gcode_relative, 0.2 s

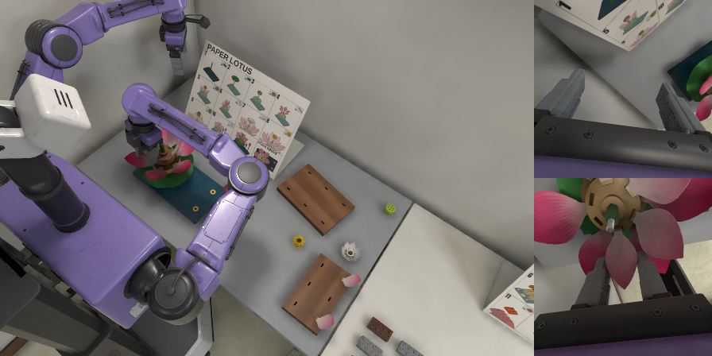R 319 136 185, -16 2 -99, -3 -100 -1, 37. L 620 276 258, 0 0 -100, -80 -59 0, 94. Base. Camera -4 -458 1085, 46 26 -85, 59 -80 7

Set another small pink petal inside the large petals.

T1 G91 G1 X0.0 Y0.0 Z0.0 A0.0 B0.0 C0.0 S48.4
